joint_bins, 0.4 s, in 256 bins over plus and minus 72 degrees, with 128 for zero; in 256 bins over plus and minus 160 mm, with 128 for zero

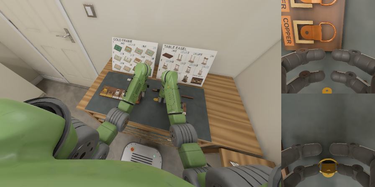R joints -19 -3 65 47 126 141 -36, 512 -50 851, -1 0 -100, -100 -1 1, 10, tips 18 -16 129, 18 10 127, -18 20 131, -18 -21 131. L joints -11 -6 66 54 117 151 -51, 512 111 873, 0 0 -100, 100 0 0, 7, tips 18 12 131, 18 -12 131, -18 -12 131, -18 12 131. Torso joints 668. Base. Camera 102 18 1503, 54 14 -83, 25 -97 0

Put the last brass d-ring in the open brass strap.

128 129 123 130 132 123 132 23 128 127 128 128 129 128 128 130 129 128 127 128 128 128 128 128 128 128 128 14 128 128 128 128 128 128 128 128 128 128 128 128 128 128 128 128
